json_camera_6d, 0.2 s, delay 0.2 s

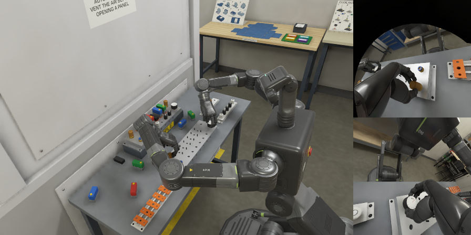R 195 30 1467, 5 80 60, 31 56 -77, 32, tips 15 23 124, 24 70 125, 6 71 125, -10 40 59, -21 39 54. L -34 183 1273, 6 80 60, -100 9 -2, 17, tips 14 -31 124, 24 -63 125, 6 -62 124, -10 -43 56, -22 -42 51. Base. Camera 970, -6 -80 -60
{"right": {"position": [0.195, 0.030, 1.467], "rotation": [0.951, -0.224, 0.214, 0.305, 0.560, -0.770], "gripper": 0.032, "thumb": [0.015, 0.023, 0.124], "index": [0.024, 0.070, 0.125], "middle": [0.006, 0.071, 0.125], "ring": [-0.010, 0.040, 0.059], "little": [-0.021, 0.039, 0.054]}, "left": {"position": [-0.034, 0.183, 1.273], "rotation": [0.068, 0.596, -0.800, -0.996, 0.092, -0.016], "gripper": 0.017, "thumb": [0.014, -0.031, 0.124], "index": [0.024, -0.063, 0.125], "middle": [0.006, -0.062, 0.124], "ring": [-0.010, -0.043, 0.056], "little": [-0.022, -0.042, 0.051]}, "base": [0.000, 0.000, 0.000]}

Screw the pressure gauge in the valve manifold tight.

{"right": {"position": [0.195, 0.030, 1.467], "rotation": [0.963, -0.199, 0.179, 0.263, 0.569, -0.779], "gripper": 0.018, "thumb": [0.016, 0.035, 0.122], "index": [0.023, 0.063, 0.124], "middle": [0.006, 0.066, 0.124], "ring": [-0.010, 0.042, 0.057], "little": [-0.021, 0.041, 0.051]}, "left": {"position": [-0.034, 0.183, 1.272], "rotation": [0.071, 0.594, -0.802, -0.996, 0.088, -0.022], "gripper": 0.002, "thumb": [0.017, -0.049, 0.117], "index": [0.023, -0.054, 0.122], "middle": [0.006, -0.055, 0.121], "ring": [-0.010, -0.042, 0.056], "little": [-0.021, -0.041, 0.051]}, "base": [0.000, 0.000, 0.000]}
